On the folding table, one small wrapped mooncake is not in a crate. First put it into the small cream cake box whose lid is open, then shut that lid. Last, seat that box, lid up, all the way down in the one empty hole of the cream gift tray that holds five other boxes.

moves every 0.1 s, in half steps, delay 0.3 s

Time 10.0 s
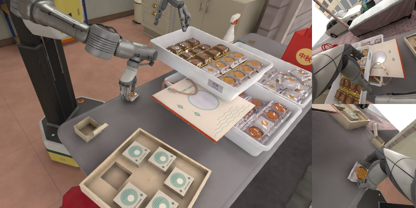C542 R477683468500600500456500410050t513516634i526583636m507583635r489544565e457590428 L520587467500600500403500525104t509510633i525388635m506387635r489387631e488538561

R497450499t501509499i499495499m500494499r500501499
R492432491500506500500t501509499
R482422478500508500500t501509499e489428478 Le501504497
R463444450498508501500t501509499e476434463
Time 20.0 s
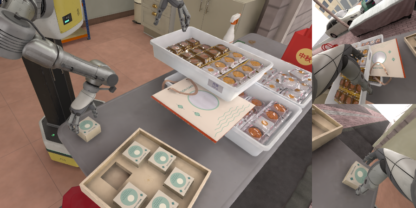C542 R437674405500600500438500421093t510496634i526605635m507606636r489544571e406566385 L520587467500600500403500525104t509510633i525388635m506387635r489387631e488538561

R499508503
R499500503500498500500
hold
hold
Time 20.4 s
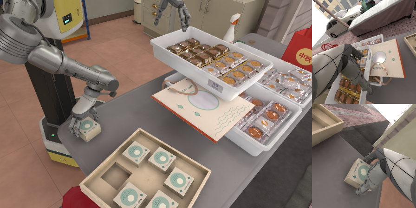C542 R437679405500600500438500422093t510496634i526605635m507606636r489544571e409570386 L520587467500600500403500525104t509510633i525388635m506387635r489387631e488538561

hold
Ri500498500m500499500
Rt501504500i500495500m500496500
Rt501507500i500492500m500492500
Rt502510500i500490500m500490500
Rt502510500i500495500m500490500
Rt500500499i500501500m500496500
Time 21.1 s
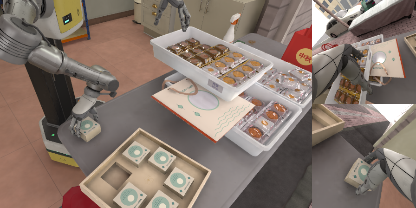C542 R437679405500600500439500421090t510497634i526603636m507605636r489544571e409570386 L520587467500600500403500525104t509510633i525388635m506387635r489387631e488538561

Rt500502500i500499500m500500499
Rt500506500i499496500m500498499r500500498
Rt500512501i499494500m500496499r500500497
Rt500511501m500495500r500500497
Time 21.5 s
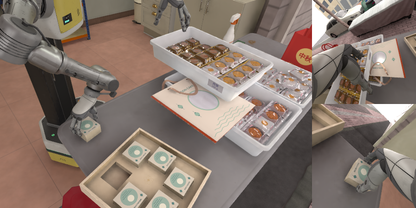C542 R437679405500600500439500421076t511504634i526597635m507596636r489544571e409570386 L520587467500600500403500525104t509510633i525388635m506387635r489387631e488538561

Rt500512500i500492500m500493500r500500497
Rt500511500r500500497
Rt500511499r500500497
Rt500512500r500500497
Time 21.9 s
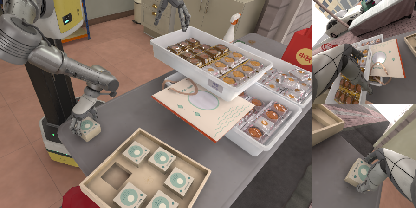C542 R437679405500600500439500421074t511505634i525596635m507596635r489544569e409570386 L520587467500600500403500525104t509510633i525388635m506387635r489387631e488538561

Rt500512500i499494500r500501497
Rt500512500r500501497
Rt500511500r500501497
R498492501t500511500r500501498
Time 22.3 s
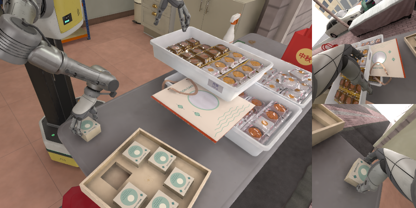C542 R437679405500600500439500421073t511505634i526595635m507595635r489544565e409570386 L520587467500600500403500525104t509510633i525388635m506387635r489387631e488538561

R498480501t500511500i500494500
R500458500t500511500r500502499
R502432499t499511500
R513424483500498500500t499511500
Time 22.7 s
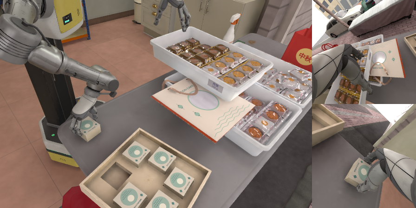C542 R437679405500600500439500421073t511506634i526595635m507595635r489545561e409570386 L520587467500600500403500525104t509510633i525388635m506387635r489387631e488538561

R532436455t499511500
R546460433t499511500e492476502
R556482422500498500500t499511500
R558496418t499511500
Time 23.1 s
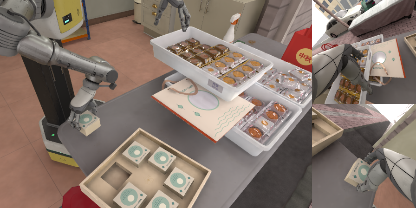C542 R438667403500600500439500421073t511506634i526595635m507595635r489547560e403563384 L520587467500600500403500525104t509510633i525388635m506387635r489387631e488538561

R557500417t499511500
R559500416497498499500t499511500
R560498417t499511500
R558498418t499511500
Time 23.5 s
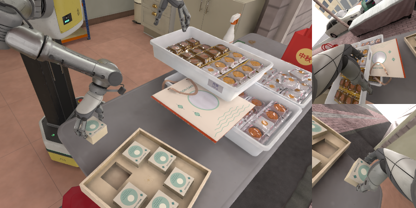C542 R450662387500600501440501420073t511506634i526594635m507595635r489547560e402560385 L520587467500600500403500525104t509510633i525388635m506387635r489387631e488538561

R557500417498498497500t499511500
R555502420498496497500t499511500
R552502427t499511500
R540506446t499511500
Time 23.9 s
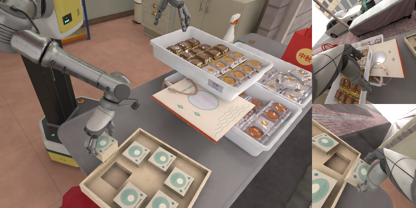C542 R463662368499600501441500420073t511506634i526594635m507595635r489547560e407563386 L520587467500600500403500525104t509510633i525388635m506387635r489387631e488538561

R521516473t499511500
R505518492t499511500
Rt499511500
Rt499511500
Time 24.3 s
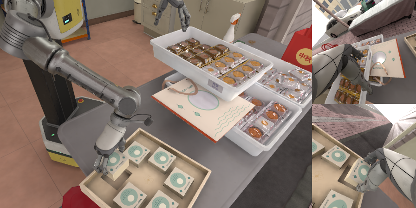C542 R475663352500600501442501419073t511506634i526594635m507595635r489547560e415569388 L520587467500600500403500525104t509510633i525388635m506387635r489387631e488538561

Rt499511500
Rt499511500
Rt499511500
Rt499511500
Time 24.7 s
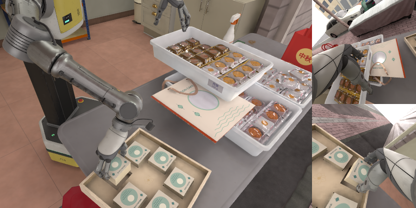C542 R475666351500600500442501419073t511506634i526594635m507595635r489547560e416571389 L520587467500600500403500525104t509510633i525388635m506387635r489387631e488538561

R499500503497500499500t499511500
R503506505490500499500t499511500
R502510508485498498500t499511500
R502514511485498498500t499511500
R499516510487500498500t499511500
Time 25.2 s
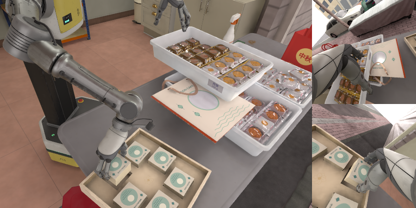C542 R476666351501600498442499419073t511506634i526594635m507595635r489547560e417571389 L520587467500600500403500525104t509510633i525388635m506387635r489387631e488538561

R497516507t498511500
R497512507497500499500t498511500
R496506509t498511500
R496504512503500501500t498511500
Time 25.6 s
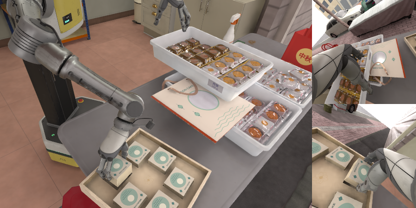C542 R476670352502599489442492419073t511506634i526594635m507595635r489547560e419572390 L520587467500600500403500525104t509510633i525388635m506387635r489387631e488538561

R498508504510500501500t498511500
R500512496515500502500t498511500
R501514490518500503500t498511500
R501512490517500501500t498511500
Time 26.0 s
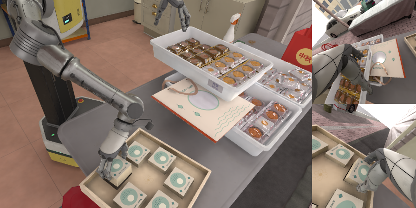C542 R476672353502599490442493419072t511506634i526595635m507595635r489547560e420573390 L520587467500600500403500525104t509510633i525388635m506387635r489387631e488538561

R500506496510500501500t498511500
Rt498511500
Rt498511500
R499494503499500498500t498511500
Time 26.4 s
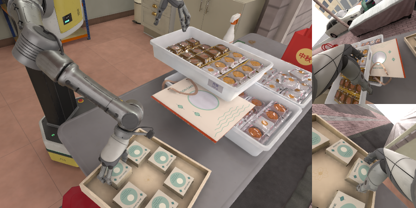C542 R476676351500600502442502418072t511506634i526594635m507595635r489547560e420577390 L520587467500600500403500525104t509510633i525388635m506387635r489387631e488538561

Rt498511500
Rt498511500
Rt498511500
R498496504t498511500
Rt498510500i500495500m500496499
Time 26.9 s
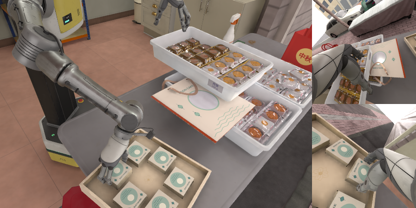C542 R476676351500600503442502418072t511506634i526594635m507595635r489547560e420578390 L520587467500600500403500525104t509510633i525388635m506387635r489387631e488538561

Rt499504500i500498500m500498500
Rt500499500i500501500m500501500
hold
Rt500499500i500501500m500501500
Rt500499500i500501500m500501500
Rt500498500i500502500m500502500
Rt499494500i500507500m500506500r500499502
Rt499496500i500505500r500498506
Rt500498500r500497507
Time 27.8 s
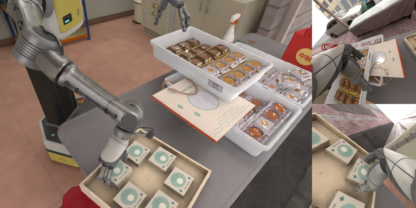C542 R476676351500600503442502418076t511504634i526597635m507597635r489547560e419578390 L520587467500600500403500525104t509510633i525388635m506387635r489387631e488538561

Rr500498507
Rr500499505
hold
R498490501r500500502
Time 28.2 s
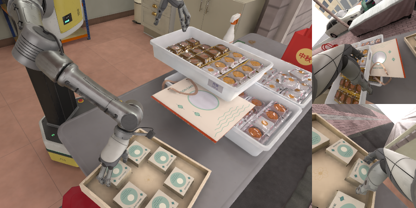C542 R476676351500600503442502418087t510499634i526602635m507602635r489545565e419578390 L520587467500600500403500525104t509510633i525388635m506387635r489387631e488538561

R499480503
R502462511502500499500
R507446519503500498500
R522456536508500493500e502476503
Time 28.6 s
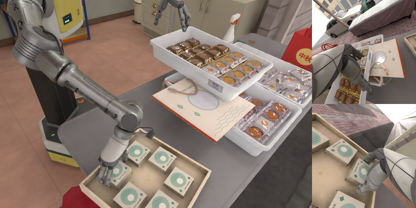C542 R476675351500600503442502418086t510500634i526602635m507602635r489544570e419577390 L520587467500600500403500525104t509510633i525388635m506387635r489387631e488538561

R533480555510502489500e517490509
R527504545509502492500
R512520521
R501524506
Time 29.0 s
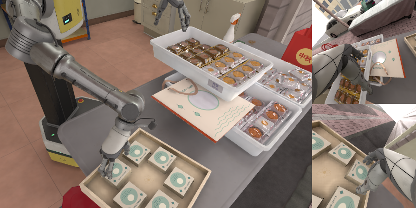C542 R479667356503600506443506418086t510500634i526602635m507603635r489544571e418572389 L520587467500600500403500525104t509510633i525388635m506387635r489387631e488538561

R497518502
R497514502
R499512503
R499508503
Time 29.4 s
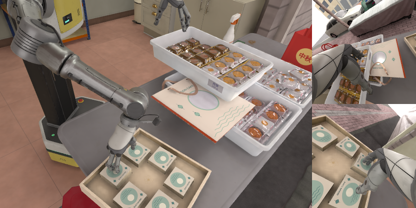C542 R483670361506599510442512419086t510500634i526602635m507602635r489544571e420573391 L520587467500600500403500525104t509510633i525388635m506387635r489387631e488538561

hold
hold
R499494503i499500500m499500501
R498476504
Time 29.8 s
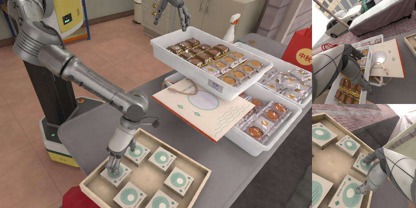C542 R483672361506599509442511419086t510500634i526602635m507602635r489544571e421575391 L520587467500600500403500525104t509510633i525388635m506387635r489387631e488538561

R494446506
R491420512501500497500
R480414521m501500500
R474422527
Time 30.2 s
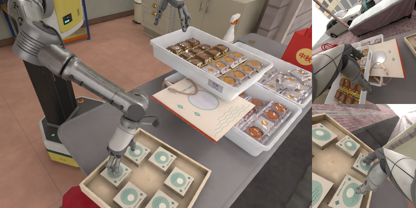C542 R483671361506599509442511419086t510500634i525602635m506603635r489544571e420574391 L520587466500600500403500525104t509510633i525388635m506387635r489387631e488538561

R478444522
R486468515
R493484509
hold
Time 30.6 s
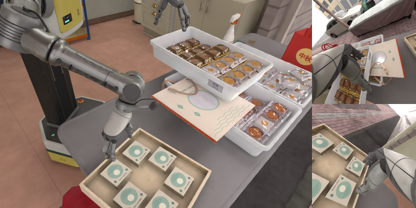C542 R480654365508599509443512419086t510500634i525602635m507602635r489544571e412563388 L520587467500600500403500525104t509510633i525388635m506387635r489387631e488538561

hold
R498498504
hold
hold
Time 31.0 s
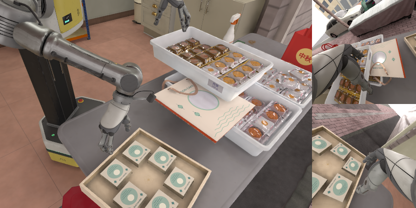C542 R478650367507599510442512419086t510500634i525602635m507602635r489544571e410560387 L520587467500600500403500525104t509510633i525388635m506387635r489387631e488538561

hold
hold
hold
hold
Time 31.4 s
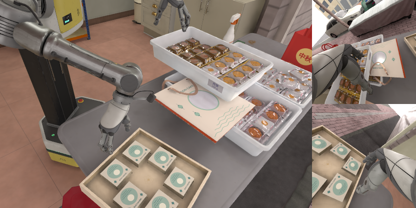C542 R478650367507599510442512419086t510500634i525602635m507602635r489544571e410560387 L520587467500600500403500525104t509510633i525388635m506387635r489387631e488538561

hold
hold
hold
hold
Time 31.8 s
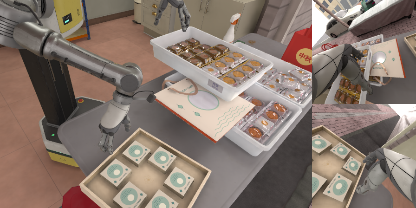C542 R478650367507599510442512419086t510500634i525602635m507602635r489544571e410560388 L520587467500600500403500525104t509510633i525388635m506387635r489387631e488538561

done
